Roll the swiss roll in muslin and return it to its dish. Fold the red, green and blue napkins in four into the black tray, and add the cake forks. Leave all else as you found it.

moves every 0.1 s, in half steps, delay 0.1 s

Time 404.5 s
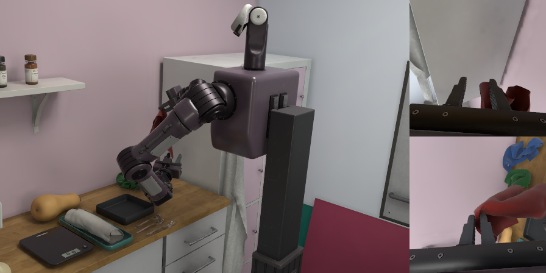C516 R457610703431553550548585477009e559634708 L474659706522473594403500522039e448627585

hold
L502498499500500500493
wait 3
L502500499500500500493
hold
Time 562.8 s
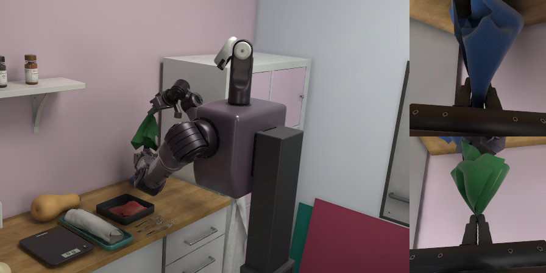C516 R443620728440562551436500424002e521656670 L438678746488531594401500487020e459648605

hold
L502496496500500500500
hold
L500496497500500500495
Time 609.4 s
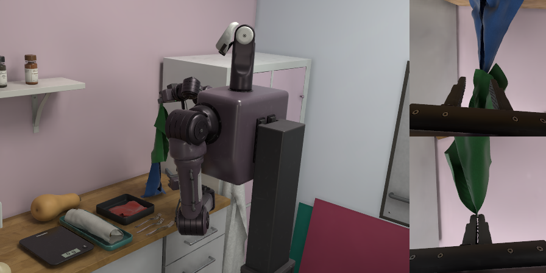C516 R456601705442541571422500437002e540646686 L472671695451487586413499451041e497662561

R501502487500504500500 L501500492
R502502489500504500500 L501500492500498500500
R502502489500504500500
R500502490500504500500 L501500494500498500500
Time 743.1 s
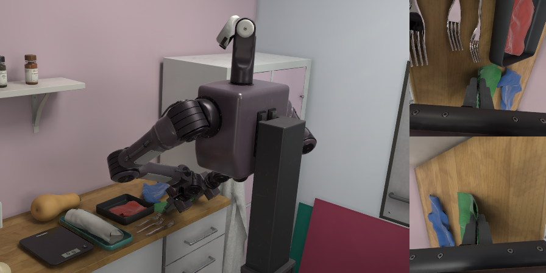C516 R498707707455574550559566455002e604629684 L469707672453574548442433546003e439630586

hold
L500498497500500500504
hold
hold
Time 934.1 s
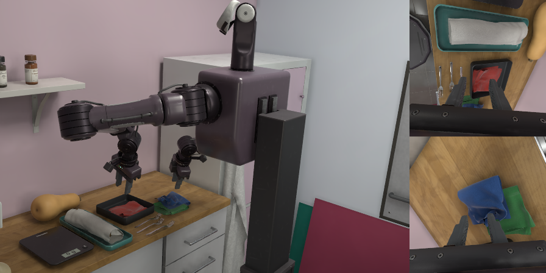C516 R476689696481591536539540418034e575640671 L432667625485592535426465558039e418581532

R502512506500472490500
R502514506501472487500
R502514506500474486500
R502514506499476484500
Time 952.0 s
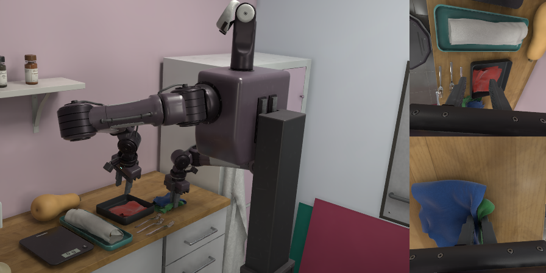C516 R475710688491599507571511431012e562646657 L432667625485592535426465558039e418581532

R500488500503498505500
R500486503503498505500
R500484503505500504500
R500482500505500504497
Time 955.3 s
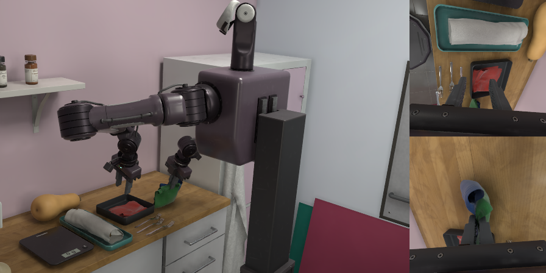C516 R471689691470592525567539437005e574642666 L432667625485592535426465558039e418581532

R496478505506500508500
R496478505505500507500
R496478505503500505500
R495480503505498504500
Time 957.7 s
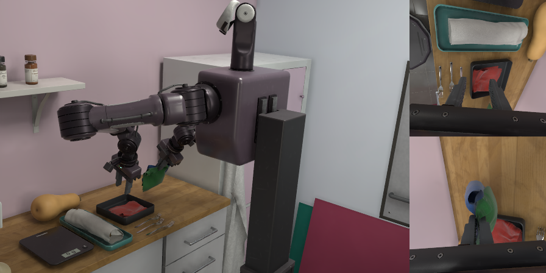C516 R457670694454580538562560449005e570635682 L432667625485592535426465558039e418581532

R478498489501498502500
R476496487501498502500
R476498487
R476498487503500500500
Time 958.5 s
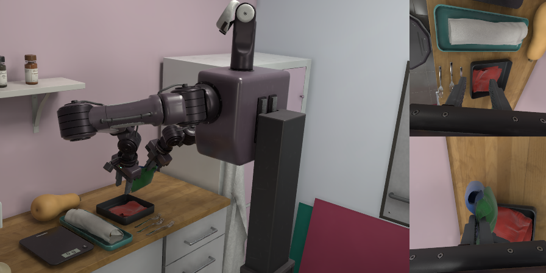C516 R445670689453579539563561451005e559634684 L432667625485592535426465558039e418581532

R475498486501498502500
R475498486
R478498486
R479498488502500499500
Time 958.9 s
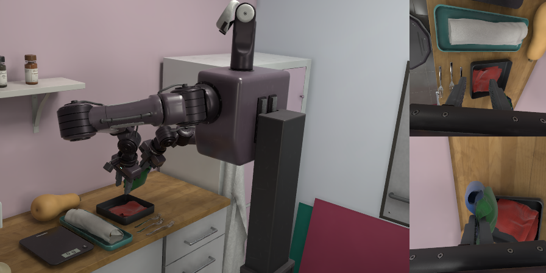C516 R439670686452579539563562452005e552634685 L432667625485592535426465558039e418581532

R479498488
R480498489501498502500
R482496488501498502500
R484498491
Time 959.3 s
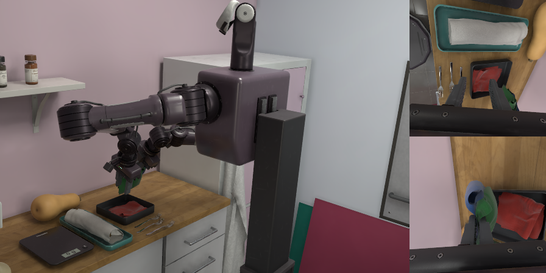C516 R434670683452579540563562453005e547633684 L432667625485592535426465558039e418581532

R485498493
R485498493500498500500
R487500495
R485500493
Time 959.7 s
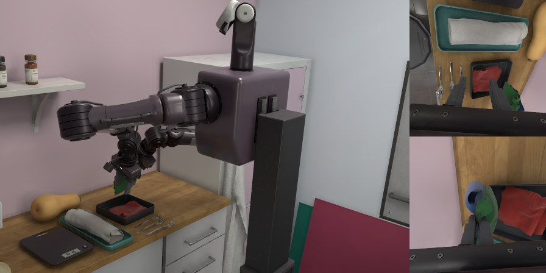C516 R430670681453579540564562454005e543632683 L432667625485592535426465558039e418581532

R485500493502498499500
R487500495
R487502495
R487500495
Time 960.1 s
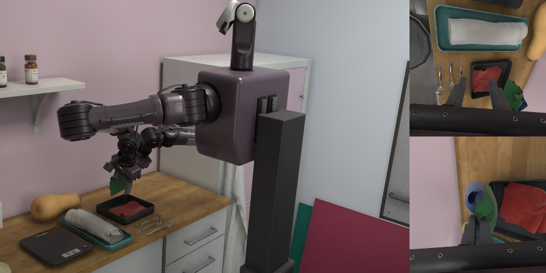C516 R426670680453579540565561455005e538632682 L432667625485592535426465558039e418581532

R489500495
R488500494501498502500
R489502495
R492500496500498500500
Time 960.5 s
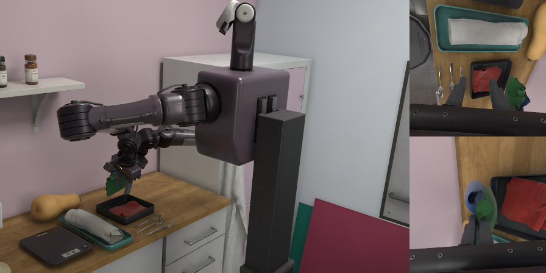C516 R422671678452579540565562455005e535631682 L432667625485592535426465558039e418581532

R493500497
R496500498
R499500498
R500500500
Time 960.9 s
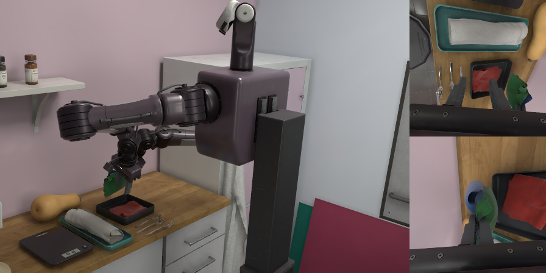C516 R420671678452579539565562456005e533630681 L432667625485592535426465558039e418581532

R502498499
R504498499502500499500
hold
R503498500
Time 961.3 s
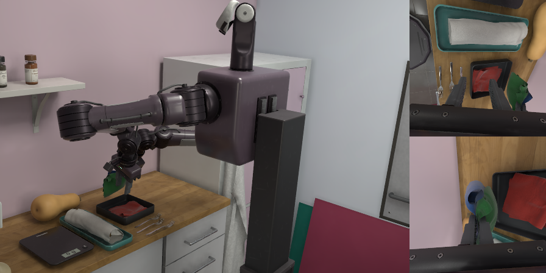C516 R420672677453579539566561456005e533630681 L432667625485592535426465558039e418581532

hold
hold
hold
hold
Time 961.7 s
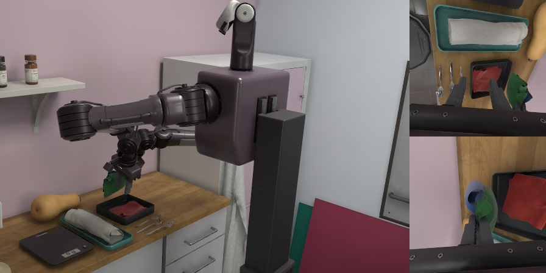C516 R420672678453579540566561456005e532630681 L432667625485592535426465558039e418581532

hold
hold
R504500499
R503504498
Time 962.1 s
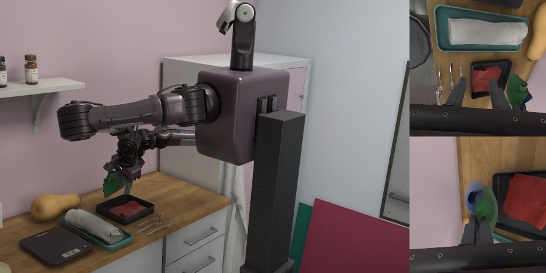C516 R420672678453579540566561456005e532630681 L432667625485592535426465558039e418581532

R505506497
R505506497
R504508495
R505510494
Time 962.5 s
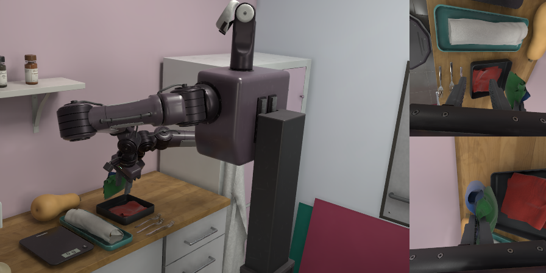C516 R420673677453579540566561456005e533630681 L432667625485592535426465558039e418581532

R505510494
R507512495
R504512495
R504512495
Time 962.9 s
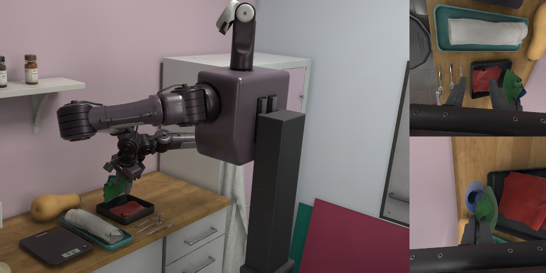C516 R420676675453579540566561456005e533630681 L432667625485592535426465558039e418581532

R504512495
R505512497
R506510498
R506508498
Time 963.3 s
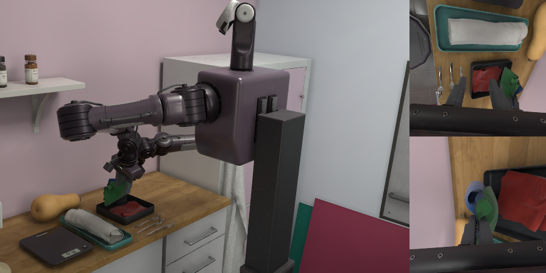C516 R421680674453579540566561456005e533630681 L432667625485592535426465558039e418581532

R505510497
R503510498
R503510498
R503510498
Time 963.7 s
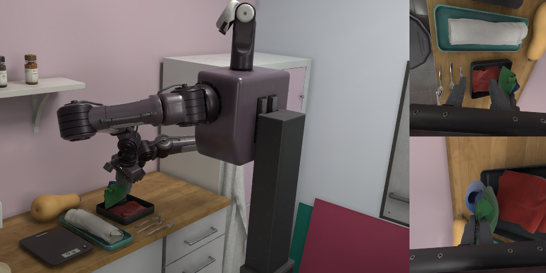C516 R421682674453579540566561456005e532630681 L432667625485592535426465558039e418581532

R504510499
R504510499
R504510499
R503510498
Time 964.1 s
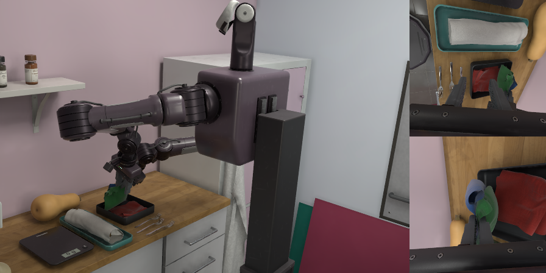C516 R421685674453579540566561456005e532630681 L432667625485592535426465558039e418581532

R503510498
R506510498
R506510498
R509510499
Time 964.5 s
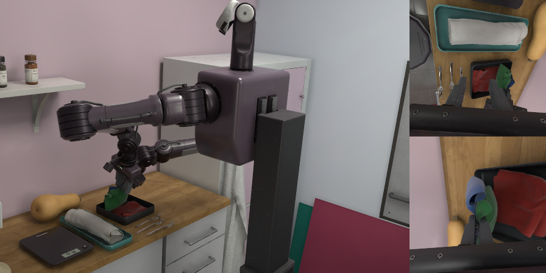C516 R421687673453579540566561456005e532630681 L432667625485592535426465558039e418581532

R508508497
R508508497
R509508496
R509508496
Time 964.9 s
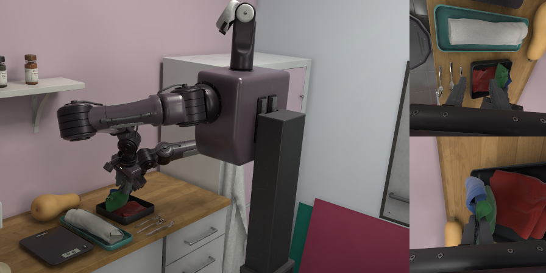C516 R423690673453579540566561456005e533630681 L432667625485592535426465558039e418581532

R509506496
R509508496
R509508496
R509508496
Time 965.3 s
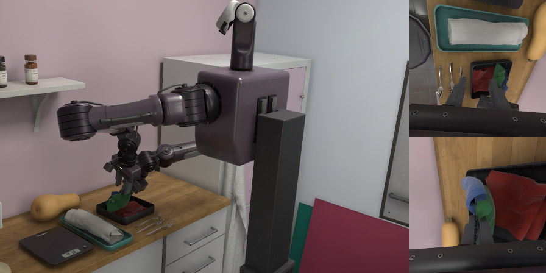C516 R424692672453579540566561456005e533630681 L432667625485592535426465558039e418581532

R508506497
R508506497
R509506496
R509508496
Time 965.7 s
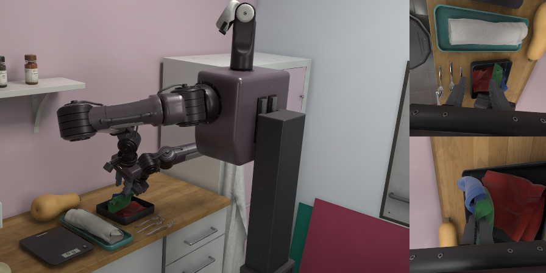C516 R425694671453579540566561456005e534630681 L432667625485592535426465558039e418581532

R509508496
R510508498
R512508496
R511508495
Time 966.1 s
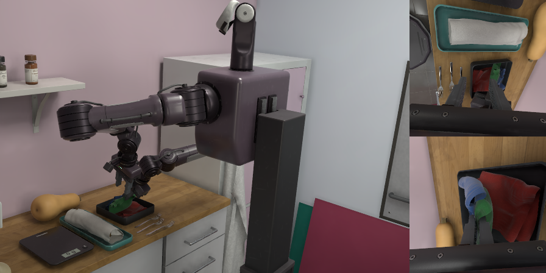C516 R427696670453579540566561456005e535631681 L432667625485592535426465558039e418581532

R509506496
R509506496
R508506494
R507504495
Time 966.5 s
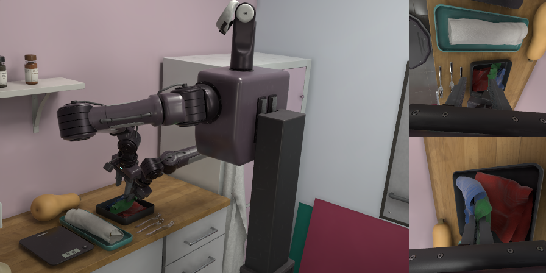C516 R428698669453579540566561456005e535631682 L432667625485592535426465558039e418581532

R506502498
R506502498
hold
hold
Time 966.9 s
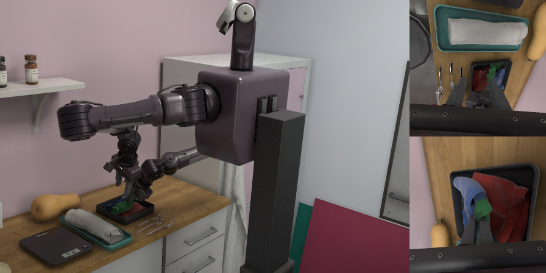C516 R429699668453579540566561456005e535631682 L432667625485592535426465558039e418581532

R503498500
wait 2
R504500499
hold
R506502498
R508504497
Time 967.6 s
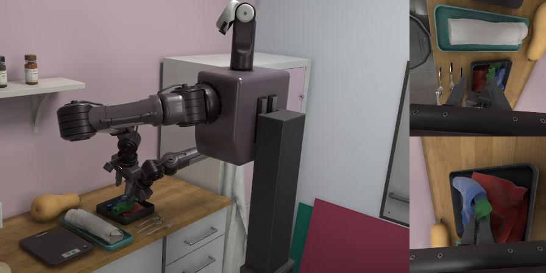C516 R429699668453579540566561456005e536631682 L432667625485592535426465558039e418581532

R508504497497500500500
R507504495
R508506494499500498500
R509506496499500498500
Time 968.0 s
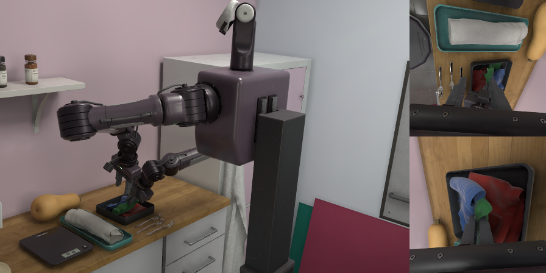C516 R430700668453580539566560455005e536632681 L432667625485592535426465558039e418581532

R508506497499500498500
R508504497499500498500
R508504497
R508504497499500498500
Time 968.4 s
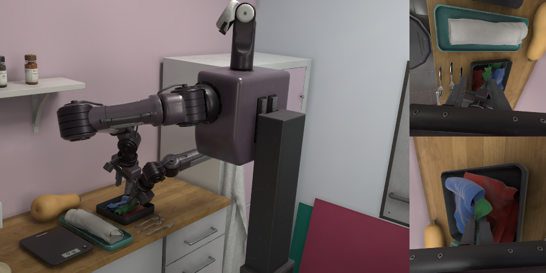C516 R431702667455581538567559455005e537632681 L432667625485592535426465558039e418581532

R508504497
R505504497499500498500
R505504497
R506504498
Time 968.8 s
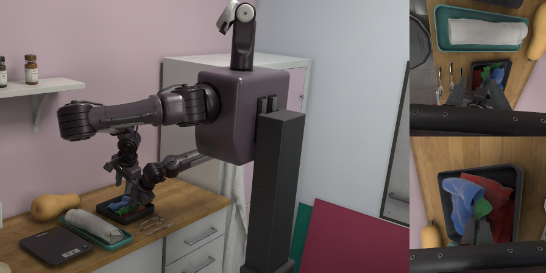C516 R432703666456582537568558454005e537633680 L432667625485592535426465558039e418581532

R507504500499500498500
R506502498
R505502497
R506502498498500501500
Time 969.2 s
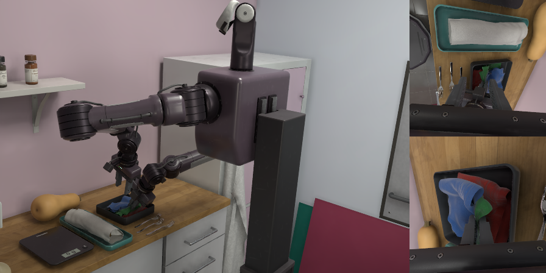C516 R433704665457582537568557454005e537633679 L432667625485592535426465558039e418581532

hold
hold
hold
R503500500500500500510
R503500500500500500508
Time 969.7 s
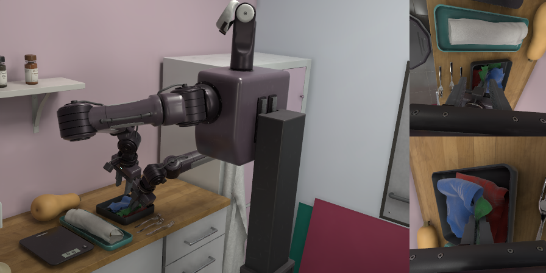C516 R433705665456582536568556453005e538633679 L432667625485592535426465558039e418581532

hold
hold
hold
hold
